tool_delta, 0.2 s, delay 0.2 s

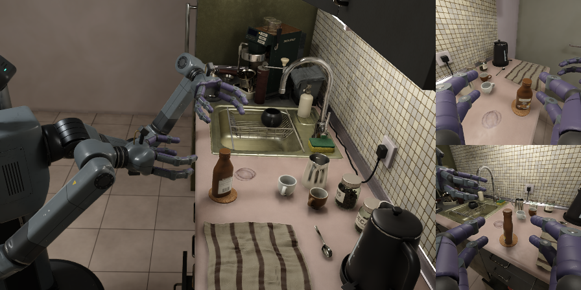R -64 650 1005, 83 24 50, 52 0 -86, 88, tips 22 -54 176, 22 53 176, -22 53 176, -22 -53 176. L 67 601 1225, 53 26 -81, -84 0 -55, 119, tips 22 69 176, 22 -69 176, -22 -69 176, -22 69 176. Camera 853, 3 52 86, 100 -7 0

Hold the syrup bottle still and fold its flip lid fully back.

R467500508500500500501t500500500i500500500m500501500r500499500 L467500509500500500501t500500500i500499500m500500500r500501500
